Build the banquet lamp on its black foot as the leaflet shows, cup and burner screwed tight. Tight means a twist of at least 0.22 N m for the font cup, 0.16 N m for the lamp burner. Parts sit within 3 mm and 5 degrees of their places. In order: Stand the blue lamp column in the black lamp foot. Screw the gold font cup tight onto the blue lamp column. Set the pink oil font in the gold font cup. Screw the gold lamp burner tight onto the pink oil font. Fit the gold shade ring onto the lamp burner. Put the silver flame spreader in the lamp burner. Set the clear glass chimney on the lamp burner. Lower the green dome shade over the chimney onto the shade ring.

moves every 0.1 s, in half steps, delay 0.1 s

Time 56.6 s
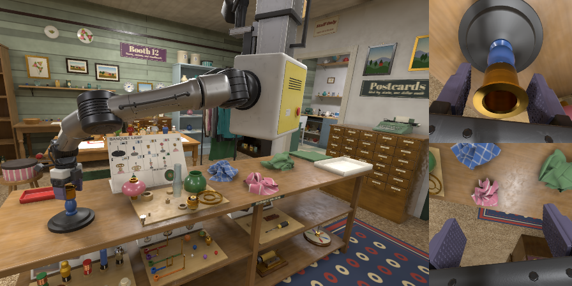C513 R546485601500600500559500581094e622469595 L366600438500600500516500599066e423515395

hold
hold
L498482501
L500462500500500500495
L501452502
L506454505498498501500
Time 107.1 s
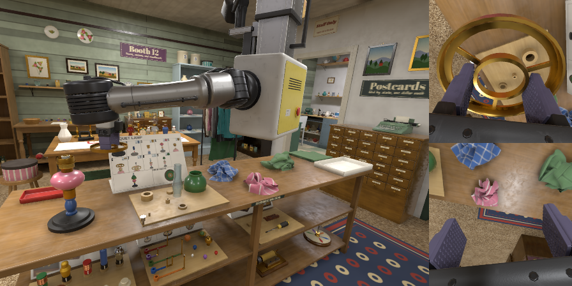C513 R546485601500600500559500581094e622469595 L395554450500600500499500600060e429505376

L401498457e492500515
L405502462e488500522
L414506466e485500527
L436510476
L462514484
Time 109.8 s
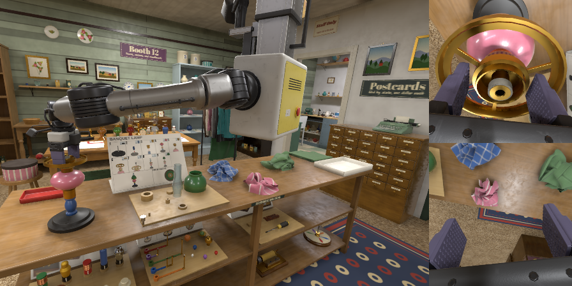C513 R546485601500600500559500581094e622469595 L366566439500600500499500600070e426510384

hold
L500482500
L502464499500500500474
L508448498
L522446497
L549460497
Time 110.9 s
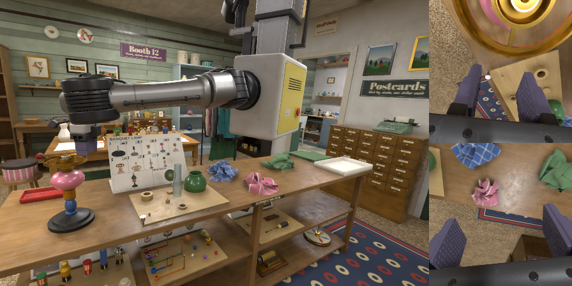C513 R546485601500600500559500581094e622469595 L391560437500600499499501600044e434505368

L584570495
L580574496
L576576496e512508486
L574576496e508506491
L572578495e508516493
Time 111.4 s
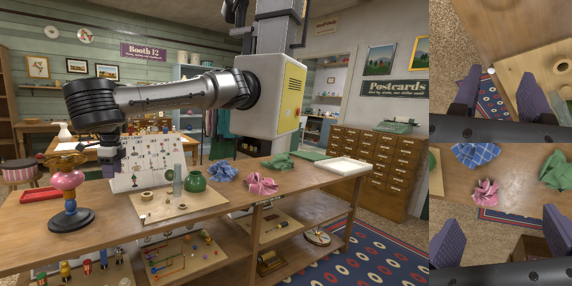C513 R546485601500600500559500581094e622469595 L411578436500600500499500600044e438508363

L570580495e507524496
L570582495
L566580497
L560578496
L549572497501500502500
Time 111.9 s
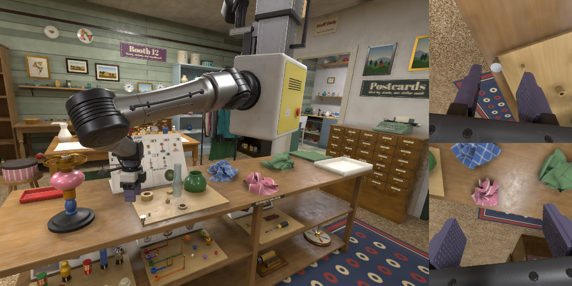C513 R546485601500600500559500581094e622469595 L431602434500600500499500600044e439516364

L535558498
L520540498
L508520500
hold
hold
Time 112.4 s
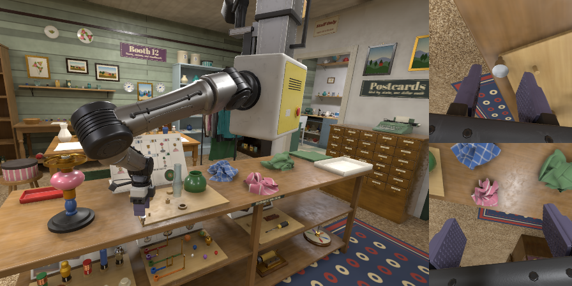C513 R546485601500600500559500581094e622469595 L436612434500600500499500600044e440521366

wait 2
L502516499
L504534501500500500494
L506540500
L502534501
L500520500
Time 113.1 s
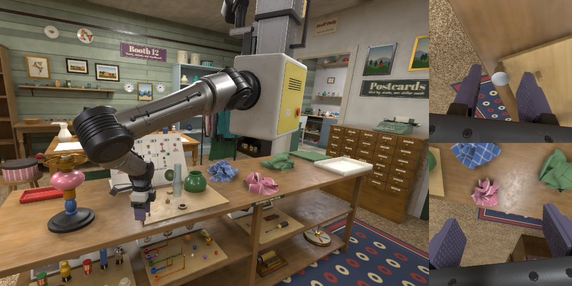C513 R546485601500600500559500581094e622469595 L437618434500600500499500600039e440525368

L500506500500500500494
hold
L500500500500500500494
L500500500
L500500500500500500494
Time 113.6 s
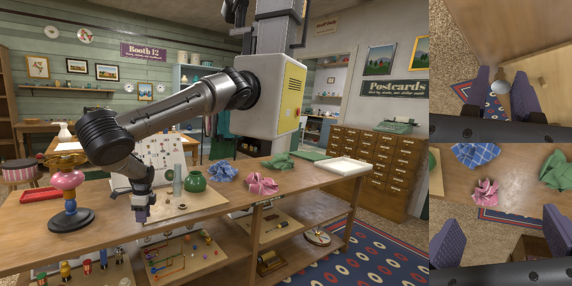C513 R546485601500600500559500581094e622469595 L437620434500600500499500600026e440525368

hold
L500500500500500500494
hold
L500496500500500500494
L500482500
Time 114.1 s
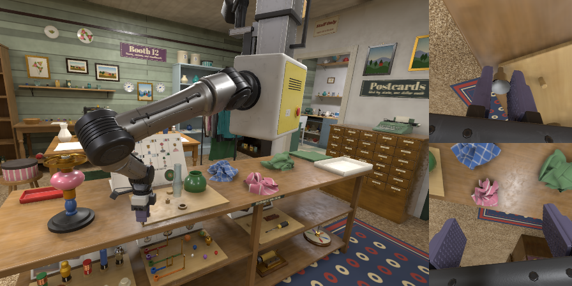C513 R546485601500600500559500581094e622469595 L437620434500600500499500600021e440525368

L498462501
L490436501
L479416500
L467406502
L457404503
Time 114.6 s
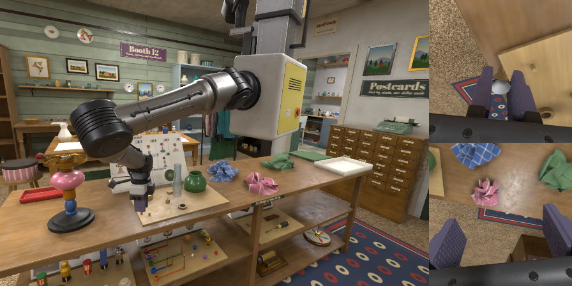C513 R546485601500600500559500581094e622469595 L434604434499600500499500600021e440516363

L451406503
L444410502
L438414502
L432416504
L430418505
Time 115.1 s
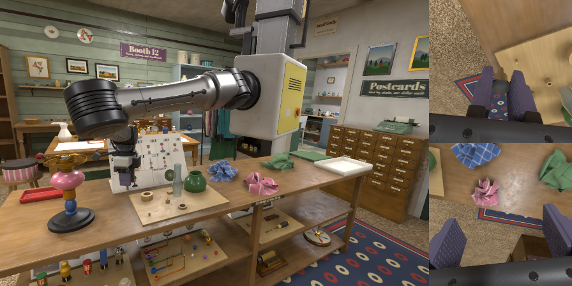C513 R546485601500600500559500581094e622469595 L419579435500600500499500600021e440507360

L426422506e487480512
L422426505e481480520
L418432504e478486525
L414438505498500501500e478500530
L409444505e474500537
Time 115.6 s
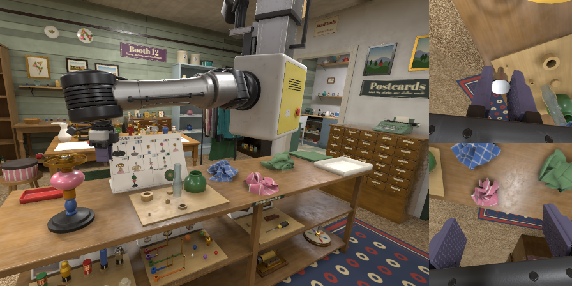C513 R546485601500600500559500581094e622469595 L398559436500600500499500600021e435503366

L406454506
L401462505
L404474506
L412490506
L437506505
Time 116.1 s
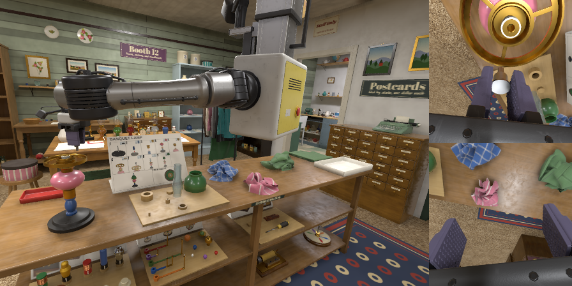C513 R546485601500600500559500581094e622469595 L373548438501600499499501600021e427504380

L463518503
L484516501
hold
hold
hold
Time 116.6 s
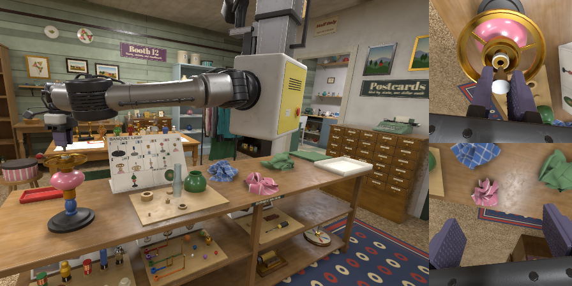C513 R546485601500600500559500581094e622469595 L365551438500600499499501600021e426505383

L500510500
L500520500
L502522499
L502518499
L500518500
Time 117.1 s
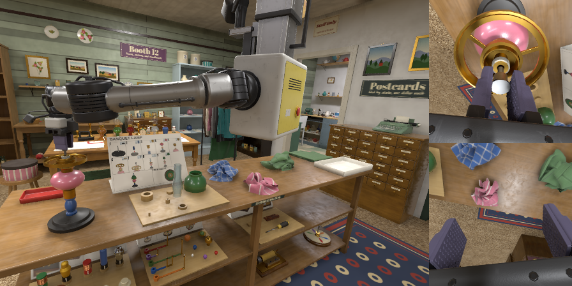C513 R546485601500600500559500581094e622469595 L366555438500600499499501600021e426506383

L498520501
L500520500
L500518500
L500510500
L500504500
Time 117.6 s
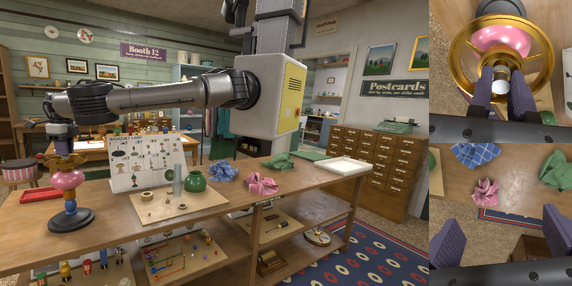C513 R546485601500600500559500581094e622469595 L365559438500600499499501600021e426508384

hold
hold
L500504500500500500515
hold
hold
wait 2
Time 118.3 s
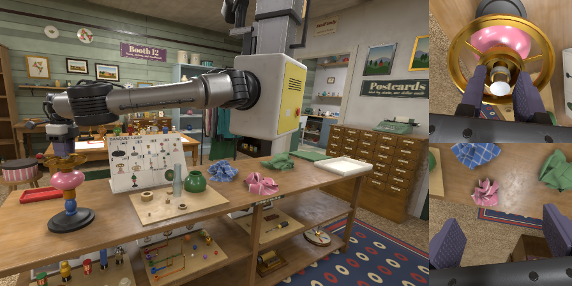C513 R546485601500600500559500581094e622469595 L365560438500600499499501600036e426508384

hold
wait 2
L500482500500500500524
L504464501
L521456513
L542460527e504480486
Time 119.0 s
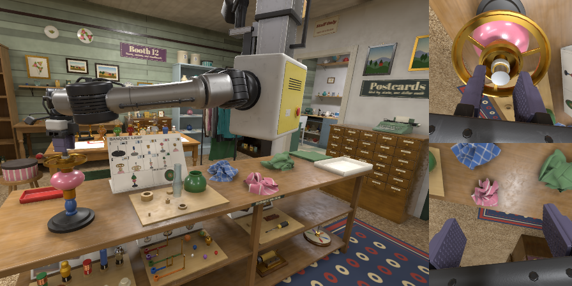C513 R546485601500600500559500581094e622469595 L366555439499600499499501600038e426507383

L565472543
L583486552
L593500557
L593510559
L591516560
